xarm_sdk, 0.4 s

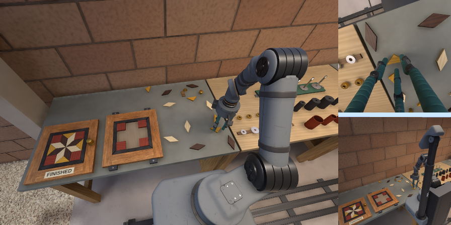R 426 -199 45, -1 1 -100, -45 89 1, 43. Base. Head -10 52. Camera 14 156 770, 61 -11 -79, -17 -99 0
arm.set_servo_cartesian([425.7, -198.9, 45.4, 179.4, -0.2, -153.5])
arm.set_gripper_position(287)
base.move(0.0, 0.0, 0.0)
head.move(-9.9, 52.0)

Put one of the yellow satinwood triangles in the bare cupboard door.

arm.set_servo_cartesian([425.7, -197.3, 22.6, 179.4, -0.2, -153.4])
base.move(0.0, -0.1, 0.0)
head.move(-10.0, 51.9)
